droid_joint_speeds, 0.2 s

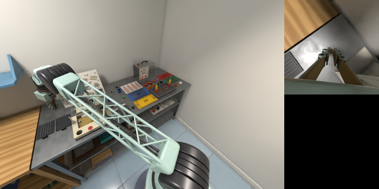R joints -24 70 44 8 49 -25, 1084 511 33, 22 21 -95, 70 -72 0, 15. Torso joints 154. Base. Camera 50 161 743, 63 -44 -64, -57 -82 0

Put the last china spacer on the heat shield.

[0.00, -0.10, 0.05, -0.02, 0.04, 0.06, 0.94, 0.000, 0.000, 0.000, 0.00]
